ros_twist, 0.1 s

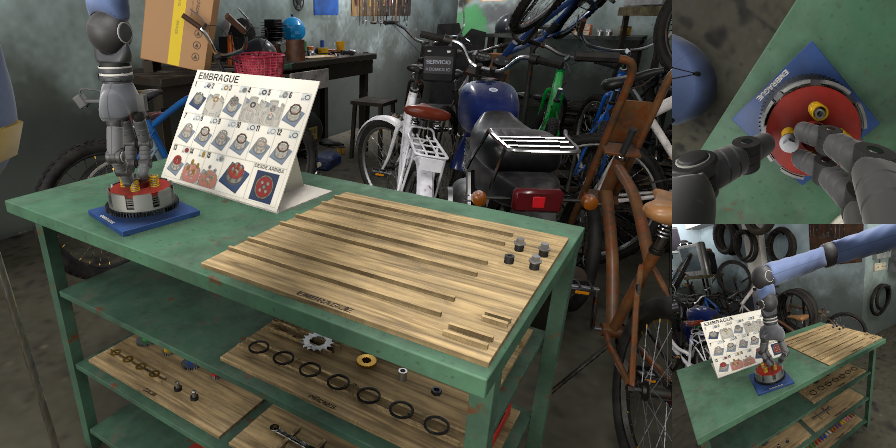R 709 144 108, 1 0 -100, 98 21 1, 18, tips 0 -21 177, 15 20 178, -15 19 178. Base. Camera -170 -511 403, 90 24 -37, 25 -97 0

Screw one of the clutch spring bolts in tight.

twist: {linear: {x: -0.002, y: -0.002, z: 0.024}, angular: {x: 0.01, y: 0.01, z: -0.10}}
gripper: {position: 0.019}
thumb: {thumb_x: 0.000, thumb_y: 0.000, thumb_z: 0.000}
index: {index_x: 0.000, index_y: -0.011, index_z: 0.001}
middle: {middle_x: 0.000, middle_y: 0.000, middle_z: 0.000}
cmd_vel: {linear: {x: 0.000, y: 0.000}, angular: {z: 0.00}}
